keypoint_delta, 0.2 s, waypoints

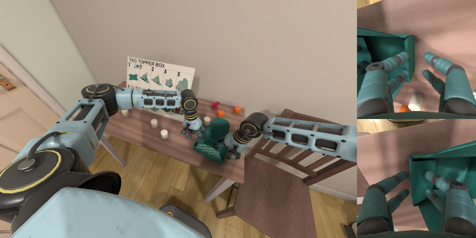R 220 521 262, -13 99 7, -85 -15 50, 28, tips 19 -22 131, 19 22 131, -19 24 132, -19 -22 131. L 84 514 344, 20 97 -12, -83 23 50, 24, tips 19 20 131, 19 -20 131, -19 -20 131, -19 19 131. Base. Head 27 48. Camera 566, 0 74 67, 100 0 0

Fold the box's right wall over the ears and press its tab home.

R490521507512498492520506488t500505500i500500500m500498499r500505500 L501505499502500500494503505t500500499i500501501m500499500r500500500 B500500500
